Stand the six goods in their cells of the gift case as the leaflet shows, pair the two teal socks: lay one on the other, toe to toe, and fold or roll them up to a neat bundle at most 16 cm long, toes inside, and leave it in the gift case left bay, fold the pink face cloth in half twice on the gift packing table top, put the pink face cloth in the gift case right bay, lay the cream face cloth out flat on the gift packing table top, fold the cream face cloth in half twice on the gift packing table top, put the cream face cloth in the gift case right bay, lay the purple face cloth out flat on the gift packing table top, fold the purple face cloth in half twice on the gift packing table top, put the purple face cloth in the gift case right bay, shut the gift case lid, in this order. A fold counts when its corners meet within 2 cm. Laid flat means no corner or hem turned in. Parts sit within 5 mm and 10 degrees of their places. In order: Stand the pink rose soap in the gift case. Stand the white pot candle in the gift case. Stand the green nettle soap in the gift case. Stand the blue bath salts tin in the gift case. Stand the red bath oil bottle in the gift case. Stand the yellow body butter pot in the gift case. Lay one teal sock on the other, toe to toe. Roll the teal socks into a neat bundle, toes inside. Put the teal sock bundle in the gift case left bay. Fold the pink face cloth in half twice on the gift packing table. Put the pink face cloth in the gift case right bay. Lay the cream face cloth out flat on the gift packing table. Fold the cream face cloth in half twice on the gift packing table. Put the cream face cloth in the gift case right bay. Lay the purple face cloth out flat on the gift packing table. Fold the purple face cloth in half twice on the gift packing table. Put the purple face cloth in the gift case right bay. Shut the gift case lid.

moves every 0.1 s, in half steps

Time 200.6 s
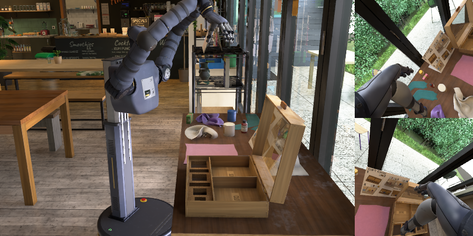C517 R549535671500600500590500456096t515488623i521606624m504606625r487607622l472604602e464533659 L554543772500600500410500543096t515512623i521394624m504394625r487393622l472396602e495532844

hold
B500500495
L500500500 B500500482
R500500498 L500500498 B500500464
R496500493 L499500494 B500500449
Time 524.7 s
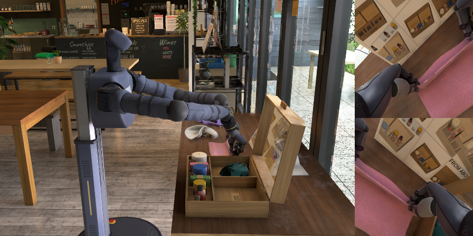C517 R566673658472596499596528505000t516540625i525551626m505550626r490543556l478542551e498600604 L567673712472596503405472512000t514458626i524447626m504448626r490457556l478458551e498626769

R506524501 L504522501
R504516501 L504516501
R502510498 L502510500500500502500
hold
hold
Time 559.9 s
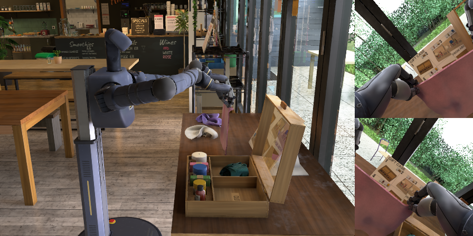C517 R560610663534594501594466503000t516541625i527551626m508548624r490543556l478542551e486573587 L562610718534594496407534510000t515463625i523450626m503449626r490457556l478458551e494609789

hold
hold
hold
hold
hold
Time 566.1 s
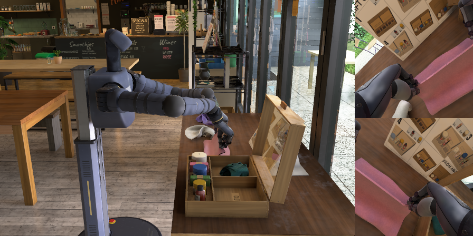C517 R553665662477597500597523502000t516542625i527550626m508548625r490543556l478542551e496594597 L554665718478598502403478510000t515463625i523450626m503450625r490457556l478458551e492626783

R529540498499500512500 L525534499501500513500
R527540498500500510500 L522534501501500513500
R521536498500500508500 L518532500502500511500
R517528498500500508500 L515524499501500506500
R511518498 L510516500501500504500
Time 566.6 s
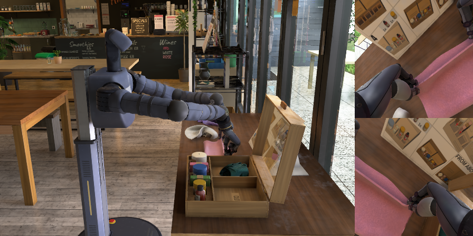C517 R560674662467594500594533502000t516542625i527550626m508548625r490543556l478542551e499600604 L559674717467594504406467510000t515463625i523450626m503450625r490457556l478458551e495627776

R506512499500500502500e504500511 L506510501
R502506498 L503504503500500502500
hold
L500500500
hold
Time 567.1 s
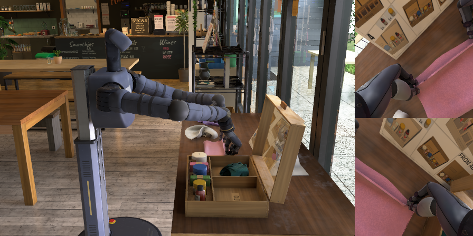C517 R560676662466594500594534501000t516542625i527550626m508548625r490543556l478542551e499600606 L560675718466594504407465510000t515463625i523450626m503450625r490457556l478458551e496627775

R500500498
R501502496500500502500 L500500500
R501504494 L502502498500500502500
R503504495500500502500 L503502497
R504502493500500502500 L503502497502500502500
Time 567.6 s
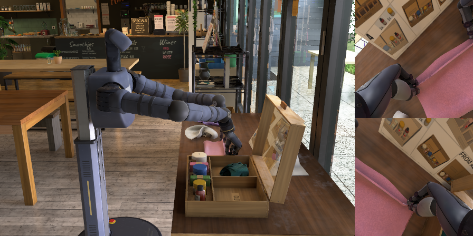C517 R561677661465594499594535501000t516542625i527550626m508548625r490543556l478542551e499601606 L560676717465594504407465510000t515463625i523450626m503450625r490457556l478458551e496627774

hold
hold
hold
R500500500501500496500t501519492i494490495m498494496l500500501 L502500502499500496500t502478492i498509497m502508496r500500501
R502500500502500492500t500506497i497500499m499503499r500499502l501498502 L504500501498500491500t501491496i500499499m503499498r500502503l501501503
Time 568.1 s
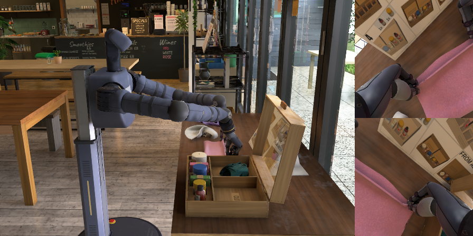C517 R561677661465594500594535501000t515542625i526551626m508548625r490543556l478542551e499601606 L561676717465594504407465510000t515463625i524450626m503450625r490457556l478458551e496627773

R502500498500500490500t500490500i499511501m500514501r500498507l500499504 L506502501498498489500t500505499i500487501m503487500r500502505l501502507
R503498497500500490500t500484500i499512500m499519502r500498509l500498505 L510502500500500490500t499511499i500487500m502484500r500502508l500502505
R506498499500500490500t500482500i500518500m500514501l500499504 L511502498500500490500t499512499i500483499m501484500l500501503
R506500501500500490500t500490500i499510499m499508500r500500504l500500502 L513502497498500489500t499509500i500489499m501492501r500500504l500500502
R506500501500500490500i499504499l501500502 L515502499498500489500t500503500i500495499m500498500r500500502
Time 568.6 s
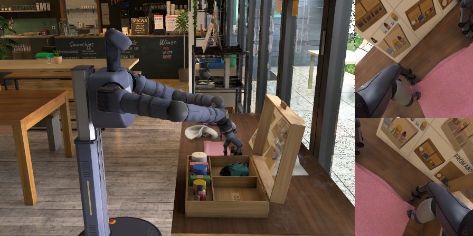C517 R562677661473596500596527501024t515527625i525567626m507565626r490540565l478539557e498601603 L563676717474596503404473510024t515473624i524435626m506433625r490460564l478460557e495628775

R506498501500500490500 L515502499498500489500l500500502
R506498501500500492500t500501500 L515502499500500492500i500501500
R506500499499500494500l500500502 L515502499499500494500e502494500
R506500499501500496500 L513500499
R504500501 L508500500
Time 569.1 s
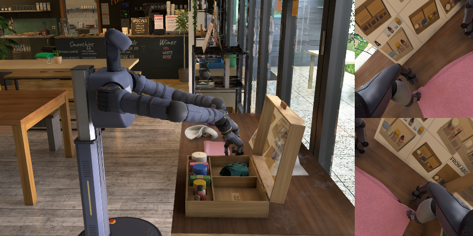C517 R564677661481598500598519501026t515526624i524568625m506567625r490540566l479539559e498601603 L568677716481598502402481510027t515474624i524433625m506432625r490460566l478460559e495628775

R502500500 L504498499
L502498500
hold
hold
R500494500 L500492500500504498500t500509500i500491500m500491500
R500488500498498498500 L498482500499508496500t500514500i500485500m500485500
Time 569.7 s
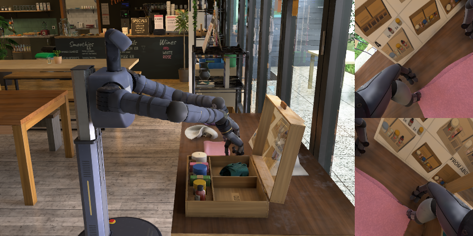C517 R565677661481598500598519501026t515526624i524568625m506567625r490540566l478540560e498601603 L569677716481598503402481512029t515475624i524431625m506431625r490460566l478460559e495627774

R502482498499498496500 L498470502499514496500
R500476498501498496500 L497462503499518494500t500508500
R500470500501496496500 L495462503497522493500
R500466500501496494500 L493468503497526495500
R500466498499496494500 L491474504497528495500
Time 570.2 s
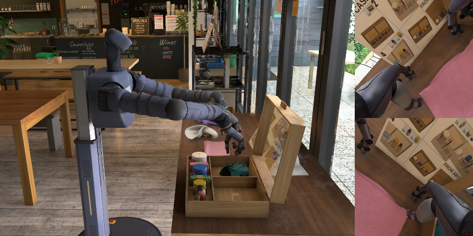C517 R565670661485599500599515504026t515526624i524568625m506567625r490540566l478540560e497597600 L568668717487599504405487529056t515489624i524418625m506418625r490460566l478460559e494625780

R498466498499496494500e495476487 L489480506497528495500
R496464499501496494500 L487484505497528497500
R495464497501496494500 L487484505498528498500
R493466496502496492500 L489482504499528496500
R492466498502496492500 L489482504497528495500
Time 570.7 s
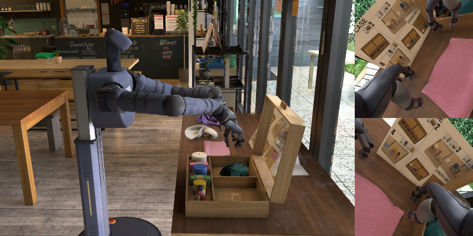C517 R565661660491600499599509508026t515526624i524568625m506567625r490540566l478540560e495592596 L565663718492600505415491551056t515489624i524418625m506417625r490460566l478460559e492623785

R493466496499496494500 L489482506497530497500
R495464497499494494500 L489484506497530497500
R495464497501494494500 L489484506497528497500
R493466496501496494500 L489484506497528497500
R490468492501496494500e489482483 L487488503497528497500
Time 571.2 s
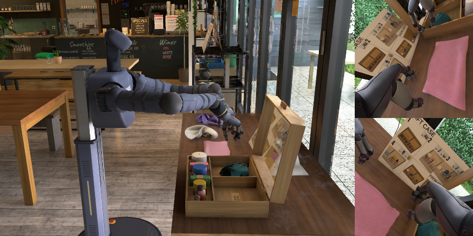C517 R563651659498600500599502513026t515526624i524568625m506567625r490540566l478540560e492588591 L562658720497600503434496575056t515489624i524418625m506417625r490460566l478460559e490622789

R486472487501494496500e484480478 L485494501498528498500
R483476482500492498500 L486500499498528498500
R482480478500492500500 L484504497496528499500e497500505
R483480476500494500500 L484504497496528499500
R480482477500494500500 L484504497496528499500
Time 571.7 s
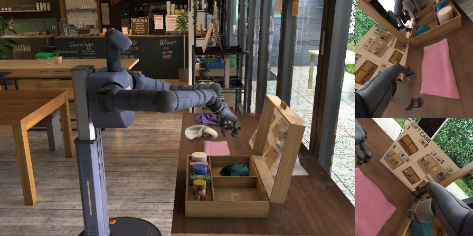C517 R559645655500600500598500518026t515526624i524568625m506567625r490540566l478540560e487585584 L558658719499600501453499588056t515489624i524418625m506417625r490460566l478460559e489622790

R480482477500492500500 L484506497496528501500
R481482475500492500500 L484506497496528499500
R481482475500492502500 L484506497496528499500
R483482476500494502500 L484506497496528499500
R482482478500494500500 L484504497496528499500
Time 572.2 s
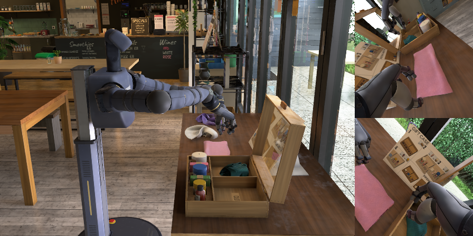C517 R554640648500600500597500525026t515526624i524568625m506567625r490540566l478540560e481583577 L554660718500600497481503598056t515489624i524418625m506417625r490460566l478460559e489624789

R482482478500492500500 L484504497498528500500
R484484480500494500500 L486504497498524500500
R487488483500496500500 L488504497498520500500
R490492488500496500500 L492504500498514500500
R493494492 L496502499500508500500
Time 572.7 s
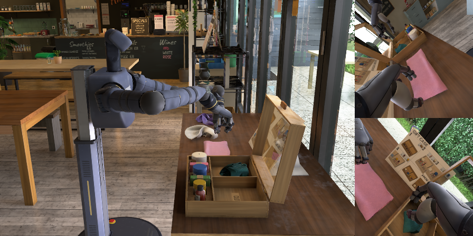C517 R550636643500600500595500530026t515526624i524568625m506567625r490540566l478540560e476583572 L550661717500600495502505600056t515489624i524418625m506417625r490460566l478460559e490625787

L498500500500504500500
L500500500
hold
hold
L500508500
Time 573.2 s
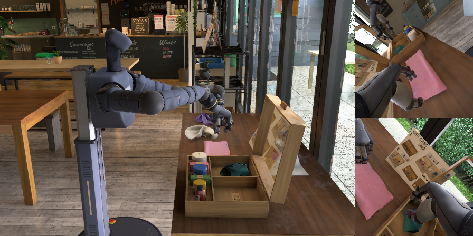C517 R549636642500600500595500530026t515526624i524568625m506567625r490540566l478540560e475583572 L550661717500600495504505600056t515489624i524418625m506417625r490460566l478460559e490625787

L500518500498500500500
L500530502496500501500
L502538502494500501500
L502548502494500501500
L502554500494500499500
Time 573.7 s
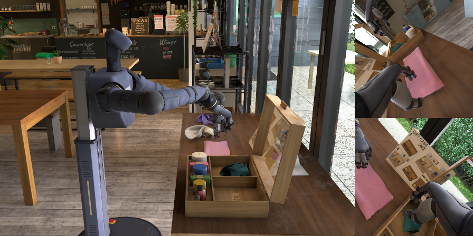C517 R549636642500600500595500530026t515526624i524568625m506567625r490540566l478540560e475583572 L551671718499600490504510599056t515489624i524418625m506417625r490460566l478460559e488630786

L502550500
L500540500
L500528502
L500518502500500500500
L500508500
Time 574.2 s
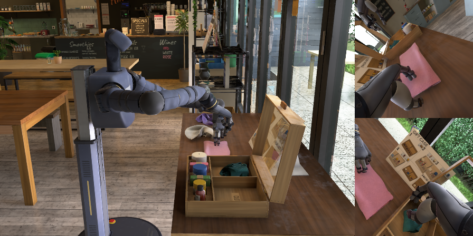C517 R549636642500600500595500530026t515526624i524568625m506567625r490540566l478540560e475583572 L551679718500599489504511599056t515489624i524418625m506417625r490460566l478460559e487634785

hold
hold
L500502498498500502500t500495500i500504500m500504500e502496502
L499502496t500494500i500505500m500505500
L499502494496500499500t500494500i500505500
L499502494496500499500t500495500i500505500m500505500
